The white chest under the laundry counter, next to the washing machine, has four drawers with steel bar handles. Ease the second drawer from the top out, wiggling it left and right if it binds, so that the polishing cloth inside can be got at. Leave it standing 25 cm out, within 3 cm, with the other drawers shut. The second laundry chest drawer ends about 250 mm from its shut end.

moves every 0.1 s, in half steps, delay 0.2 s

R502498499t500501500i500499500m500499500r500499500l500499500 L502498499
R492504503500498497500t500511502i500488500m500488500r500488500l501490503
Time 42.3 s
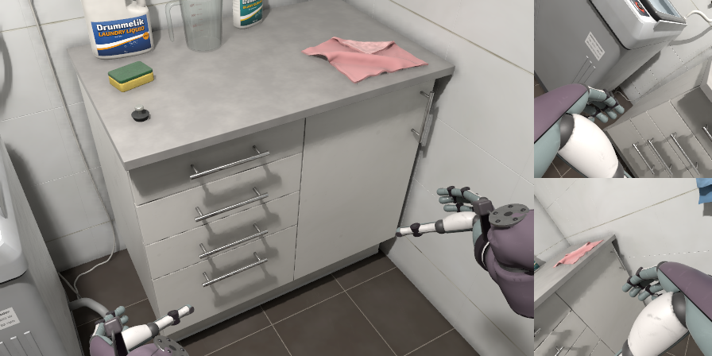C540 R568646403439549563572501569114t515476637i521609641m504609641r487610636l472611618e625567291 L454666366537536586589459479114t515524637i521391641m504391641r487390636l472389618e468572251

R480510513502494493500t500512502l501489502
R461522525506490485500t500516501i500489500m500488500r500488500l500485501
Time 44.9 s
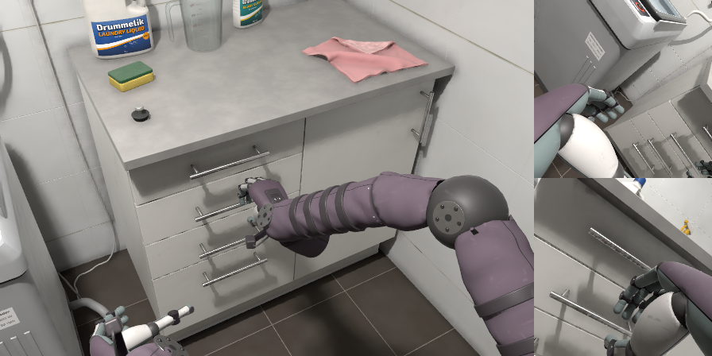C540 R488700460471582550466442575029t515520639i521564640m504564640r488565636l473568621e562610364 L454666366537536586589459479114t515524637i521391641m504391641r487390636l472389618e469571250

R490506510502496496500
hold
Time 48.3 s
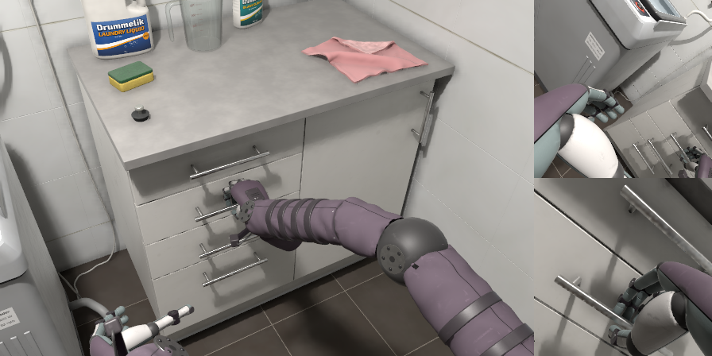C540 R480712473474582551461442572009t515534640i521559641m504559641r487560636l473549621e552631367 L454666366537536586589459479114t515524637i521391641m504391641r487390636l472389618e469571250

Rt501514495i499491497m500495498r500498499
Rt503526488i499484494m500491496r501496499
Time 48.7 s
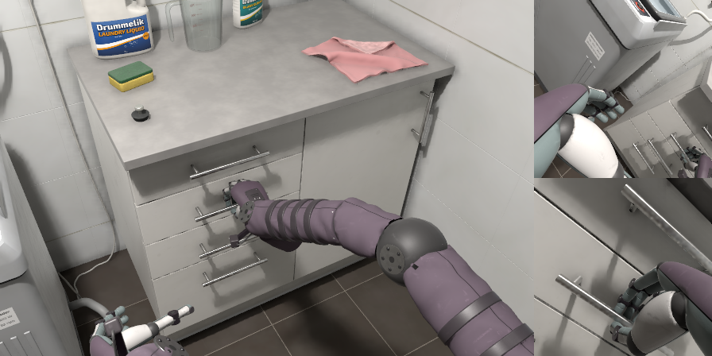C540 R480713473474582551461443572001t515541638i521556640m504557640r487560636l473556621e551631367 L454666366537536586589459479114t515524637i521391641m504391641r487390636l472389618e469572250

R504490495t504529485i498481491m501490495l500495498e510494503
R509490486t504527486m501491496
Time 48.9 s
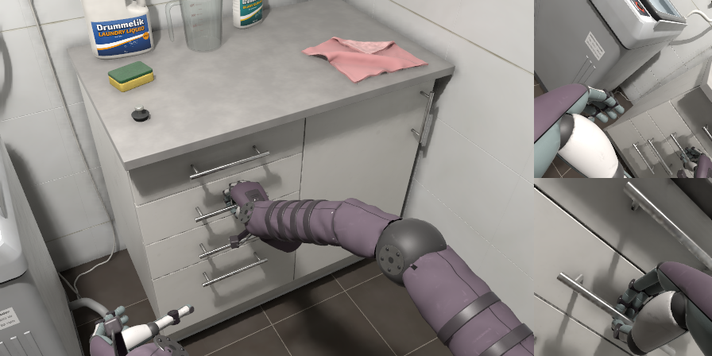C540 R480713473474582551461443572000t515543637i520555639m503555640r488560636l472557621e551631367 L454666366537536586589459479114t515524637i521391641m504391641r487390636l472389618e469571250

R517490472i499482492r500494498l500495499
R526490455t504528486l500496499
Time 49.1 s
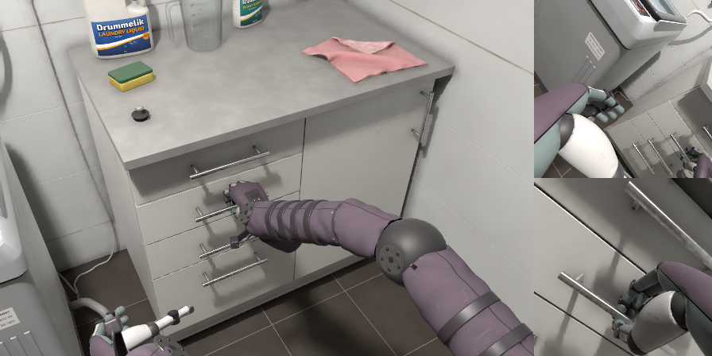C540 R480713473474582551461443572000t515543637i520554639m504554639r488559635l472557621e552631367 L454666366537536586589459479114t515524637i521391641m504391641r487390636l472389618e469571250

R534490436498502501500
R542490420497502502500
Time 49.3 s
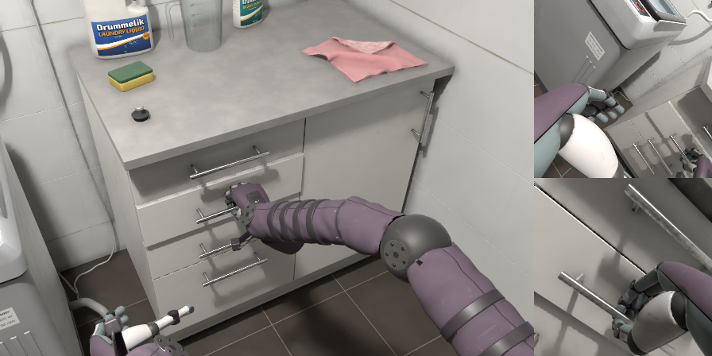C540 R482713470474582551460443572000t515543637i520554639m504554639r487559635l472557621e554628368 L454666366537536586589459479114t515524637i521391641m504391641r487390636l472389618e469571250

R550490407
R555490398
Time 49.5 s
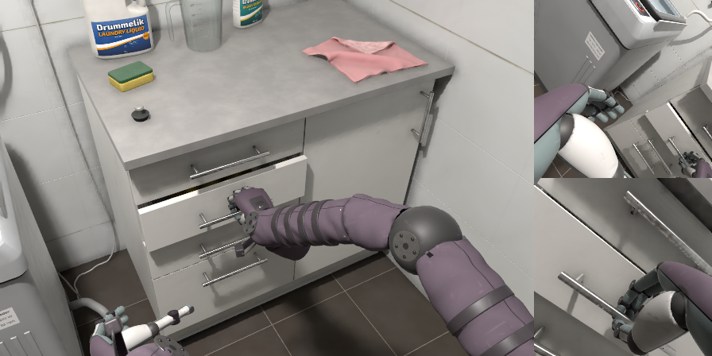C540 R485713465475582551460443572000t515543637i520554639m504553639r487559635l472556621e557623367 L454666366537536586589459479114t515524637i521391641m504391641r487390636l472389618e469571250

R558490391
R559490390497500502500r501494498l501496499
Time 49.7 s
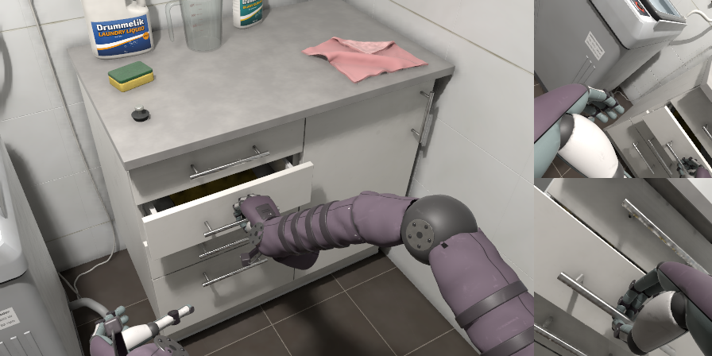C540 R489713457474583550461444573000t515543637i520554639m504553639r487559635l472556621e560617367 L454666366537536586589459479114t515524637i521391641m504391641r487390636l472389618e469571250

R559490390
R558490388e542442483
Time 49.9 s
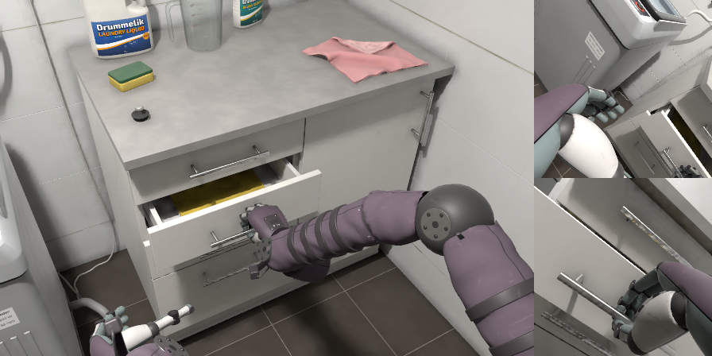C540 R493713449474583550461444573000t515543637i520553639m504553639r487559635l472556621e564611365 L454666366537536586589459479114t515524637i521391641m504391641r487390636l472389618e469571250

R558490391497502500500e538450484
R556490395497502500500
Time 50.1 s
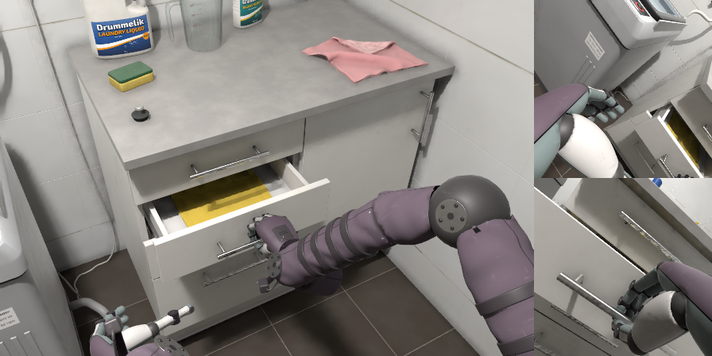C540 R498713440474583550461444573000t515542637i520553639m504553639r487558635l472556621e567607364 L454666366537536586589459479114t515524637i521391641m504391641r487390636l472389618e469571250

R550490404
R544490416
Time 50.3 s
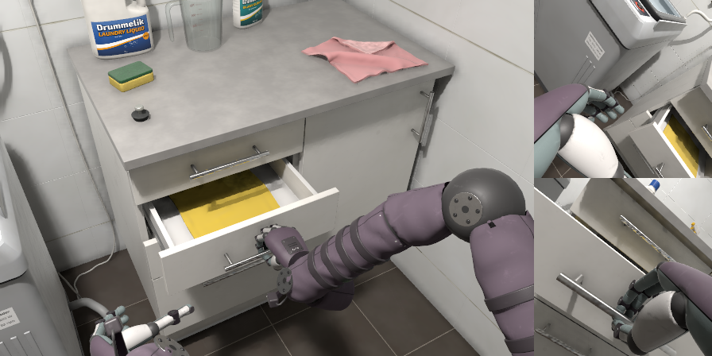C540 R502713432475583549461445573000t515542637i520553639m504553639r487558635l472556621e569604363 L454666366537536586589459479114t515524637i521391641m504391641r487390636l472389618e469571250

R535490433
R525492451498500501500
